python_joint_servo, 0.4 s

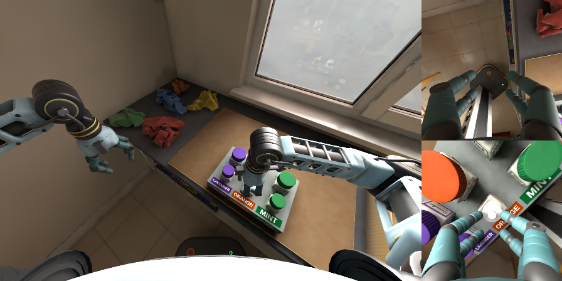R joints 60 48 -73 135 -109 100 79, 321 -126 101, 0 0 -100, -100 -7 0, 28, tips 19 -22 132, 19 22 131, -19 22 131, -19 -22 131. L joints 81 81 -73 129 -86 97 1, 364 296 193, 0 0 -100, 68 -73 1, 51, tips 19 34 131, 19 -34 131, -19 -34 131, -19 34 131. Torso joints 636. Base. Head 0 51. Camera 129 1 581, 63 0 -78, 0 -100 0
right.servo_j([1.048, 0.831, -1.271, 2.350, -1.894, 1.742, 1.371])
right.gripper.move(0.028)
right.move_thumb(0.019, -0.022, 0.132)
right.move_index(0.019, 0.022, 0.131)
right.move_middle(-0.019, 0.022, 0.131)
right.move_ring(-0.019, -0.022, 0.131)
left.servo_j([1.421, 1.417, -1.273, 2.259, -1.496, 1.695, 0.020])
left.gripper.move(0.051)
left.move_thumb(0.019, 0.034, 0.131)
left.move_index(0.019, -0.034, 0.131)
left.move_middle(-0.019, -0.034, 0.131)
left.move_ring(-0.019, 0.034, 0.131)
torso.move(0.636)
base.move(0.000, 0.000, 0.000)
head.move(-0.003, 0.888)

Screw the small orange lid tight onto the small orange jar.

right.servo_j([1.120, 0.877, -1.191, 2.358, -1.761, 1.780, 1.160])
right.gripper.move(0.047)
right.move_thumb(0.019, -0.032, 0.132)
right.move_index(0.019, 0.032, 0.131)
right.move_middle(-0.019, 0.032, 0.131)
right.move_ring(-0.019, -0.032, 0.131)
left.gripper.move(0.052)
left.move_thumb(0.019, 0.033, 0.131)
